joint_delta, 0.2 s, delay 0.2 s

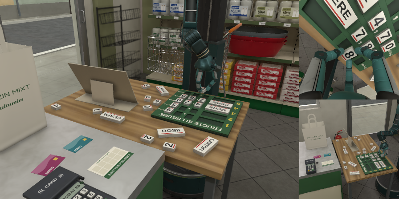R joints -35 4 102 40 -101 100, 308 240 62, 2 0 -100, 55 -83 1, 32, tips 0 -23 153, 22 13 152, -20 12 153. Torso joints 811. Base. Camera 1302 751 500, -69 -59 -42, -65 76 0

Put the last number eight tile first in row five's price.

R476527432508495437485t500504499i499499500m504497499 B500500500
